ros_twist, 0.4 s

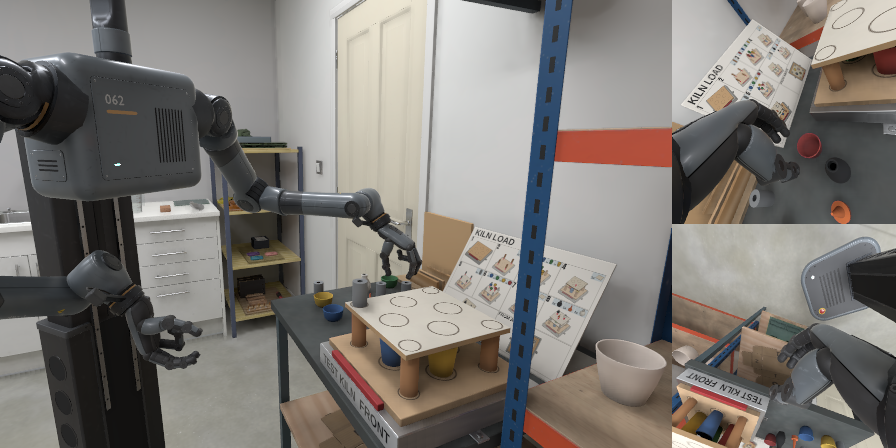R 236 -42 111, 86 47 -21, -18 -12 -98, 38, tips 17 20 123, 26 74 125, 6 74 125, -13 40 66. L 501 468 136, 1 0 -100, -100 -6 -1, 42, tips 17 -18 124, 26 -76 124, 6 -77 125, -13 -41 66. Base. Camera 782 -541 498, -42 88 -21, 90 43 0

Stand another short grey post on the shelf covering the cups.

right_twist: {linear: {x: 0.000, y: 0.000, z: 0.000}, angular: {x: 0.00, y: 0.00, z: 0.00}}
right_gripper: {position: 0.038}
right_thumb: {thumb_x: 0.000, thumb_y: 0.000, thumb_z: 0.000}
right_index: {index_x: 0.000, index_y: 0.000, index_z: 0.000}
right_middle: {middle_x: 0.000, middle_y: 0.000, middle_z: 0.000}
right_ring: {ring_x: 0.000, ring_y: 0.000, ring_z: 0.000}
left_twist: {linear: {x: -0.018, y: 0.225, z: -0.074}, angular: {x: 0.00, y: -0.01, z: 0.18}}
left_gripper: {position: 0.042}
left_thumb: {thumb_x: 0.000, thumb_y: 0.000, thumb_z: 0.000}
left_index: {index_x: 0.000, index_y: 0.000, index_z: 0.000}
left_middle: {middle_x: 0.000, middle_y: 0.000, middle_z: 0.000}
left_ring: {ring_x: 0.000, ring_y: 0.000, ring_z: 0.000}
cmd_vel: {linear: {x: 0.000, y: 0.000}, angular: {z: 0.000}}
